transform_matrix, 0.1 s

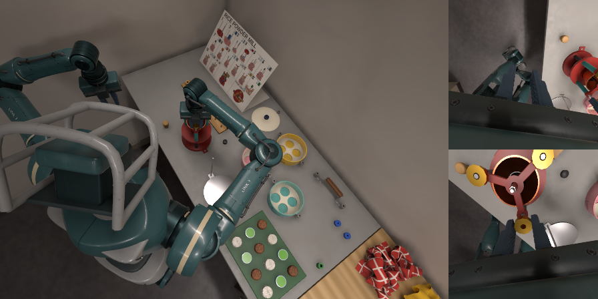R 425 11 213, 0 1 -100, 49 -87 -1, 27. L 302 281 311, 0 0 -100, 71 -70 0, 25. Base. Camera 9 -249 1020, 42 13 -90, 46 -88 9
right matrix: 0.873 0.488 -0.004 0.425 0.488 -0.873 0.005 0.011 -0.001 -0.007 -1.000 0.213; gripper: 0.027
left matrix: 0.702 0.713 0.003 0.302 0.713 -0.702 0.001 0.281 0.003 0.002 -1.000 0.311; gripper: 0.025
base: 0.000 0.000 0.000

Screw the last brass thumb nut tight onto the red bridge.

right matrix: 0.868 0.496 -0.001 0.424 0.496 -0.868 -0.003 0.012 -0.003 0.002 -1.000 0.211; gripper: 0.000
left matrix: 0.701 0.713 0.005 0.301 0.713 -0.701 0.001 0.281 0.004 0.003 -1.000 0.311
